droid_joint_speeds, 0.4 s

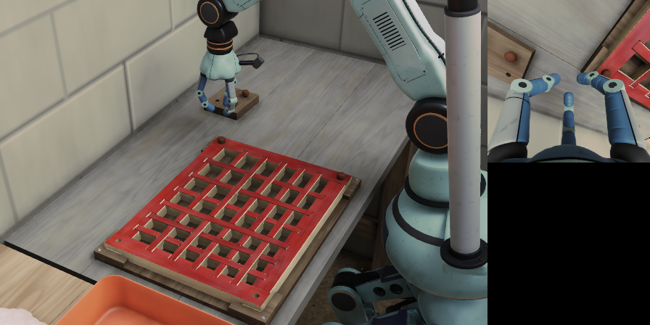R joints 12 19 97 3 53 -94, 471 -105 87, 0 0 -100, 18 98 0, 31, tips 0 -24 146, 21 11 146, -21 12 147. Torso joints 166. Base. Camera -2 1186 889, 25 -78 -58, -95 -31 0

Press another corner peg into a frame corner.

[0.46, 0.17, -0.25, 0.09, 0.12, -0.50, 0.78, 0.000, 0.000, 0.000, 0.000, 0.000, 0.000, 0.000, 0.000, 0.000, 0.000, 0.000, 0.000, 0.000]
